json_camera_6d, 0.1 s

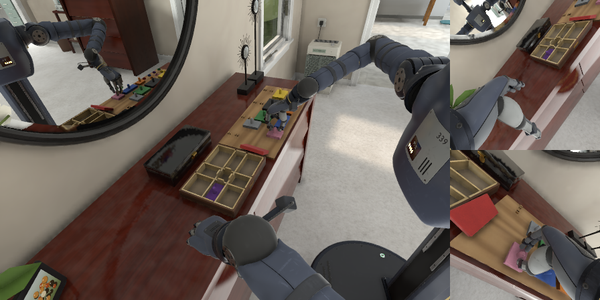R 212 -94 1054, 8 75 65, -88 -26 41, 21, tips 15 29 124, 23 64 126, 6 66 125, -10 40 66, -22 39 60. L -6 217 533, 8 76 65, 64 46 -62, 96, tips 15 12 123, 21 -106 124, 4 -106 125, -13 -107 122, -28 -104 102. Base. Camera 1461, -9 -75 -65
{"right": {"position": [0.212, -0.094, 1.054], "rotation": [-0.474, 0.608, -0.637, -0.877, -0.258, 0.406], "gripper": 0.021, "thumb": [0.015, 0.029, 0.124], "index": [0.023, 0.064, 0.126], "middle": [0.006, 0.066, 0.125], "ring": [-0.010, 0.040, 0.066], "little": [-0.022, 0.039, 0.060]}, "left": {"position": [-0.006, 0.217, 0.533], "rotation": [0.764, -0.467, 0.444, 0.639, 0.458, -0.617], "gripper": 0.096, "thumb": [0.015, 0.012, 0.123], "index": [0.021, -0.106, 0.124], "middle": [0.004, -0.106, 0.125], "ring": [-0.013, -0.107, 0.122], "little": [-0.028, -0.104, 0.102]}, "base": [0.000, 0.000, 0.000]}

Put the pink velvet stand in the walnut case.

{"right": {"position": [0.212, -0.094, 1.054], "rotation": [-0.474, 0.608, -0.637, -0.877, -0.258, 0.406], "gripper": 0.013, "thumb": [0.015, 0.033, 0.124], "index": [0.023, 0.059, 0.126], "middle": [0.006, 0.062, 0.125], "ring": [-0.010, 0.040, 0.066], "little": [-0.021, 0.039, 0.059]}, "left": {"position": [-0.006, 0.216, 0.533], "rotation": [0.764, -0.467, 0.444, 0.639, 0.458, -0.618], "gripper": 0.096, "thumb": [0.015, 0.012, 0.123], "index": [0.021, -0.106, 0.124], "middle": [0.004, -0.106, 0.125], "ring": [-0.013, -0.107, 0.122], "little": [-0.028, -0.104, 0.102]}, "base": [0.000, 0.000, 0.000]}
